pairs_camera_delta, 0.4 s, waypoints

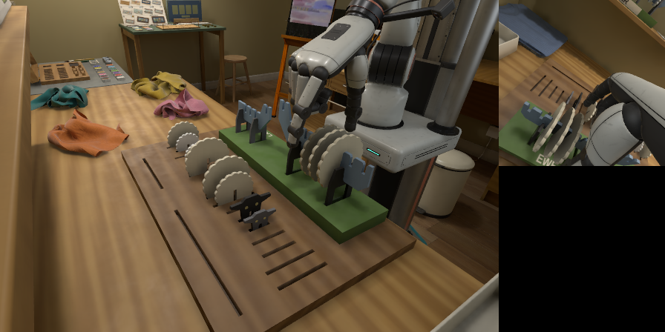R 138 -67 565, -1 87 49, -85 25 -46, 84, tips 21 -5 177, 21 138 178, 9 62 105, -14 55 91, -31 56 84. Camera 405, 3 -85 -52

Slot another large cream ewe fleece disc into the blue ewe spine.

position x=-72 y=-24 z=-13 rotation rx=+0.3 ry=+0.2 rz=-0.2 grip=-1 thumb thumb_x=+0 thumb_y=+0 thumb_z=+0 index index_x=+0 index_y=+0 index_z=+0 middle middle_x=+0 middle_y=+0 middle_z=+0 ring ring_x=+0 ring_y=+2 ring_z=+3 little little_x=+0 little_y=+0 little_z=+0
